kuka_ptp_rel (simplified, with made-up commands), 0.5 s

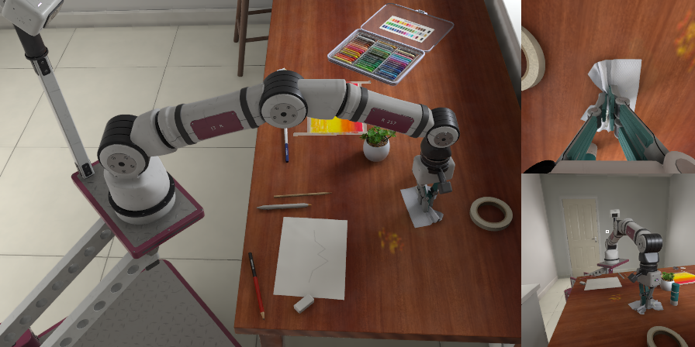R joints 41 66 -1 45 1 69 -102, 847 -471 18, -1 -1 -100, -87 49 0, 3. Torso joints 338. Camera -1 -1014 1162, 38 57 -73, 78 -62 -7

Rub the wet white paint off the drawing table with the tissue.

PTP_REL {A1 0.79, A2 1.17, A3 0.06, A4 -2.49, A5 -0.05, A6 1.31, A7 -0.70}
GRIP(5.2)
